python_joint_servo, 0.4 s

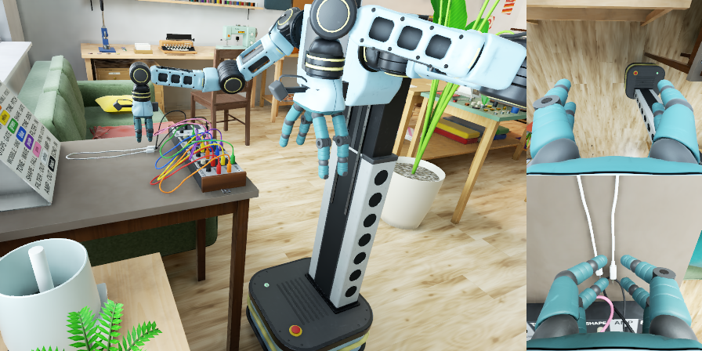R joints 37 26 -8 60 26 -95 86, 548 -399 51, 2 0 -100, -3 -100 0, 17, tips 19 -17 131, 19 16 131, -19 17 131, -19 -16 131. L joints 90 88 -77 123 -83 101 -55, 368 362 291, 0 0 -100, 0 -100 0, 112, tips 19 66 131, 19 -66 131, -19 -66 131, -19 66 131. Torso joints 758. Base. Camera 701 817 525, -42 -79 -46, -90 43 8
right.servo_j([0.638, 0.461, -0.147, 1.053, 0.462, -1.659, 1.497])
right.gripper.move(0.017)
right.move_thumb(0.019, -0.017, 0.131)
right.move_index(0.019, 0.016, 0.131)
right.move_middle(-0.019, 0.017, 0.131)
right.move_ring(-0.019, -0.016, 0.131)
left.servo_j([1.574, 1.544, -1.351, 2.143, -1.449, 1.757, -0.960])
left.gripper.move(0.112)
left.move_thumb(0.019, 0.066, 0.131)
left.move_index(0.019, -0.066, 0.131)
left.move_middle(-0.019, -0.066, 0.131)
left.move_ring(-0.019, 0.066, 0.131)
torso.move(0.758)
base.move(0.000, 0.000, 0.000)

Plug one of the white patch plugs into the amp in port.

right.servo_j([0.619, 0.439, -0.153, 0.963, 0.449, -1.554, 1.474])
right.gripper.move(0.016)
right.move_index(0.019, 0.017, 0.131)
